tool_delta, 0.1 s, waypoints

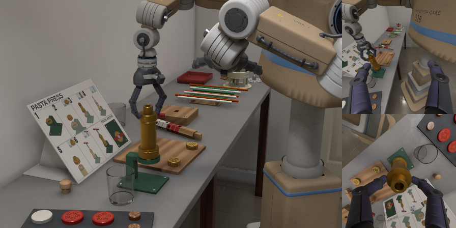R -73 436 1343, 0 100 0, -84 0 -54, 51, tips 0 -34 146, 0 33 146. L 130 224 1027, 14 38 92, 98 6 -17, 126, tips 0 75 146, 0 -74 147. Base. Camera 1583, 0 31 95, 100 0 0

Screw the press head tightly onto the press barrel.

R500500500500500543485t500515496i500477494 L500499500500500500500 B501501501
